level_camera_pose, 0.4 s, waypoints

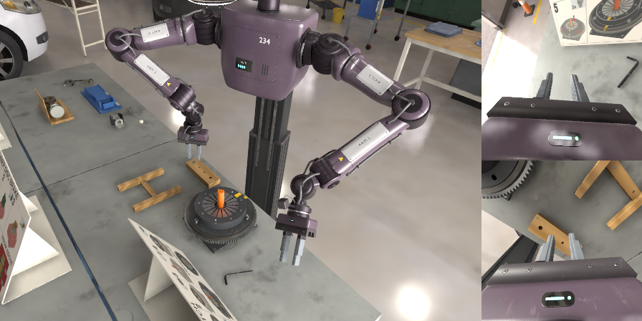R -143 817 1086, 0 100 0, -99 0 13, 26. L 179 792 590, -19 67 -72, -66 46 59, 34. Base. Camera 951, 3 61 79, 100 -5 0
R464704521500600500401500513026 L545698398481567428434546559034 B500500500

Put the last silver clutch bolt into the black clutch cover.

R461721547500600500401500484026
